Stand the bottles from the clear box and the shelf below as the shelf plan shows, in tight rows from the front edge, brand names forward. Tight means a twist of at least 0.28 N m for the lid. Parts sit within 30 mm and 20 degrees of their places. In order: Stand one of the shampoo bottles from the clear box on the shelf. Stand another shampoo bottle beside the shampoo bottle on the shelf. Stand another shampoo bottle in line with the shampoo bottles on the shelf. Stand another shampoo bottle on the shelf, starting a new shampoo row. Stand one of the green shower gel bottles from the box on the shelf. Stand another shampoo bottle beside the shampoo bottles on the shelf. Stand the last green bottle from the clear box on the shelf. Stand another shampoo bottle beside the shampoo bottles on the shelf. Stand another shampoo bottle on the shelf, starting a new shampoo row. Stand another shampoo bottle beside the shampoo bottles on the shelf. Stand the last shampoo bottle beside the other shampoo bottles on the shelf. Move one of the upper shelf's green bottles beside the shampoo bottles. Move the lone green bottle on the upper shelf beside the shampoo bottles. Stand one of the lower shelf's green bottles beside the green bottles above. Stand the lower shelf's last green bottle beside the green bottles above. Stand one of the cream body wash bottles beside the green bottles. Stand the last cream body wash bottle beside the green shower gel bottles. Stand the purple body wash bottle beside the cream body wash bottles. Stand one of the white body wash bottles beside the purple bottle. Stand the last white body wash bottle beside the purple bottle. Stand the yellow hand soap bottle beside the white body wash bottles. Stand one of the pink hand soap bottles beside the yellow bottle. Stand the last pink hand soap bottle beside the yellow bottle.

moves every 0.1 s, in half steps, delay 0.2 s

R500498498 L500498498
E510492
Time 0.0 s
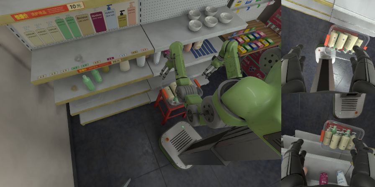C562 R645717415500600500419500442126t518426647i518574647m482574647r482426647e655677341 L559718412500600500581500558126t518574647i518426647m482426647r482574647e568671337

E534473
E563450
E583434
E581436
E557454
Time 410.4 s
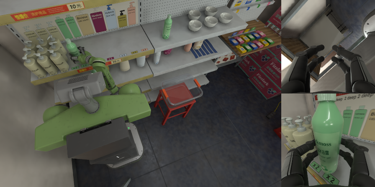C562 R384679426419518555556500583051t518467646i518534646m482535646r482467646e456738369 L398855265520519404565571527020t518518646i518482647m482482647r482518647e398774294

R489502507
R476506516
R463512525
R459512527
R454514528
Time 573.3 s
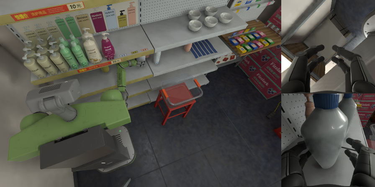C562 R502764488571538560564500423091t518447647i518554646m482554646r482447646e460759376 L374855255521519404565571528020t518518646i518482647m482482647r482518647e374775282

Ri500494500m500494500r500506500
Rt500501500i500494500m500494500r500506500
Rt500502499i500494500m500494500r500506500
Rt500504499i500494500m500494500r500505500
Rt500504500i500495500m500495500r500506500
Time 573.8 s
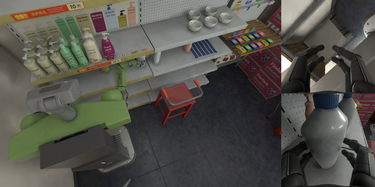C562 R502764488571538560564500423079t518450647i518545646m482545646r482455646e460759376 L374855255521519404565571528020t518518646i518482647m482482647r482518647e374775282

Rt500504500i500500501m500495500r500505500
Rt500505500m500495500r500500501
Rt500505500m500495500
R501498498t500505500i500500499m500500501
Rt500505500i500501499m500501500
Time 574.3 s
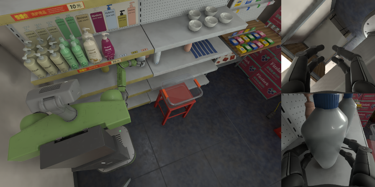C562 R502764488571538560564500423072t518458646i518545647m482539646r482458647e460759376 L374855255521519404565571528020t518518646i518482647m482482647r482518647e374775282

Rt500511499i500485498m500484497r500516497
Rt500522496i500467494m500466491r500533492
Rt500531492i500454487m500454483r500544485
Rt500529492r500542486
hold
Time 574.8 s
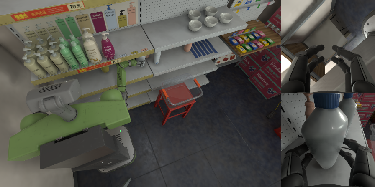C562 R502764488571538559564500423064t518463646i518543646m482537646r482461646e460759376 L374855255521519404565571528020t518518646i518482647m482482647r482518647e374775282

Rt500527493
R499498497500500500500
R499496497
R499488497
R499480491
R490472464
R480470431
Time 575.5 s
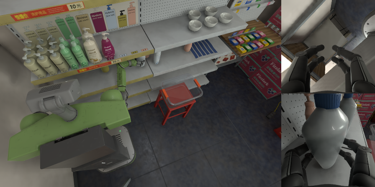C562 R502764488571538559564500423063t518463646i518543646m482537646r482462646e460759376 L374855256521519404565571528020t518518646i518482647m482482647r482518647e374775282

R473476406
R473482397
R471490397
R473492397
R472494395
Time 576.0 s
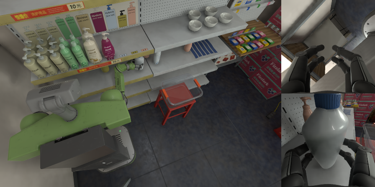C562 R496760468571538560565500424063t518463646i518543646m482537646r482462646e459767358 L374855255521519404565571528020t518518646i518482647m482482647r482518647e374775282

R474492396
R476492396
R482488404502498501500
R511476432503490505500
R542458465504480508500
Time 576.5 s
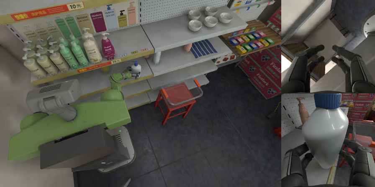C562 R490759442570538560565500424063t518463646i518543646m482537646r482462646e460772336 L374855255521519404565571528020t518518646i518482647m482482647r482518647e374775282

R564436482506474508500
R571424488508472507500
R566420491511472504500
R555422492512472502500
R545428495510472501500
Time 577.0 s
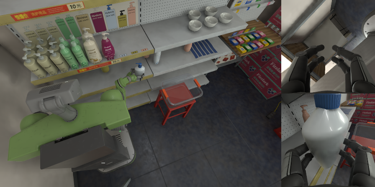C562 R502746435554539575579508439063t518463646i518543646m482537646r482462646e462770329 L374855255521519404565571528020t518518646i518482647m482482647r482518647e374775282

R538432499508472500500e522492538
R533438502506472500500e531490543
R527440502505470497500e539484544
R520440502503466497500
R516440501502464494500
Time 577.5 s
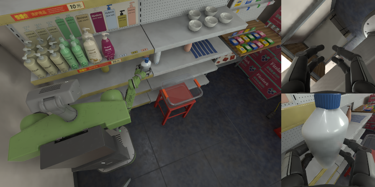C562 R513729436532533589592513462063t518463646i518543646m482537646r482462646e469767338 L374855255521519404565571528020t518518646i518482647m482482647r482518647e374775283

R513438498500462492500
R510436495499460489500
R505432489498458487500
R502428486498456485500
R498422485498452485500
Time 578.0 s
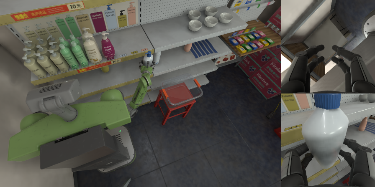C562 R516715436503532595600506495063t518463646i518543646m482537646r482462646e485757348 L374855255521519404565571528020t518518646i518482647m482482647r482518647e374775283

R492414485498450485500
R480404492500446487500
R464396501500442492500e571400549
R445394523502440501500
R429400545500442506500
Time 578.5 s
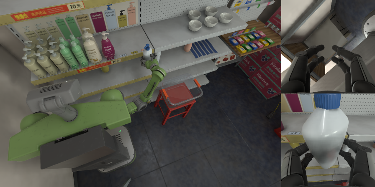C562 R514694433465536587592493540063t518463646i518543646m482537646r482462646e505735358 L374855255521519404565571528020t518518646i518482647m482482647r482518647e374775283

R418420569499444510500
R414442582496446511500
R413470590496450507500
R418492590496454501500
R427512574497460495500
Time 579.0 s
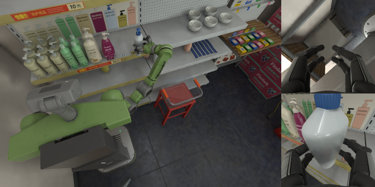C562 R494674449424534556560500580063t518463646i518543646m482537646r482462646e507710379 L374855255521519404565571528020t518518646i518482647m482482647r482518647e374775283

R440522552498468493500
R465516525499482496500
R488502505
hold
Ri500456486m500456482r500541488
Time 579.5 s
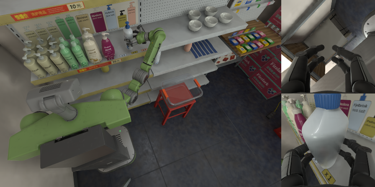C562 R479678463413538531534501594063t518463646i518543646m482537646r482462646e501701391 L374855256521519404565571528020t518518646i518482647m482482647r482518647e374775283

hold
hold
R497496497
R497494497
hold
